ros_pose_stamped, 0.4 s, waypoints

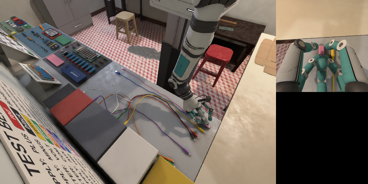R 291 417 34, 4 83 -56, 63 -45 -63, 26, tips 0 -29 147, 26 -9 146, -3 13 148, 12 -17 93, -14 4 148. Base. Camera 717 393 669, -40 -44 -80, -72 70 -3
pose: {position: {x: 0.2913, y: 0.4173, z: 0.0339}, orientation: {x: -0.834, y: -0.287, z: -0.174, w: 0.437}}
gripper: {position: 0.0261}
thumb: {thumb_x: 0.0000, thumb_y: -0.0287, thumb_z: 0.1467}
index: {index_x: 0.0264, index_y: -0.0092, index_z: 0.1462}
middle: {middle_x: -0.0030, middle_y: 0.0129, middle_z: 0.1476}
ring: {ring_x: 0.0124, ring_y: -0.0173, ring_z: 0.0930}
little: {little_x: -0.0144, little_y: 0.0043, little_z: 0.1477}
base: {forward: 0.0000, left: 0.0000, turn_left: 0.000}

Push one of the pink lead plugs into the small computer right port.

pose: {position: {x: 0.2913, y: 0.4173, z: 0.0338}, orientation: {x: -0.834, y: -0.287, z: -0.174, w: 0.437}}
gripper: {position: 0.0263}
thumb: {thumb_x: 0.0000, thumb_y: -0.0288, thumb_z: 0.1467}
index: {index_x: 0.0266, index_y: -0.0091, index_z: 0.1464}
middle: {middle_x: -0.0019, middle_y: 0.0148, middle_z: 0.1476}
ring: {ring_x: 0.0123, ring_y: -0.0173, ring_z: 0.0932}
little: {little_x: -0.0164, little_y: -0.0028, little_z: 0.1487}
base: {forward: 0.0001, left: 0.0000, turn_left: 0.000}
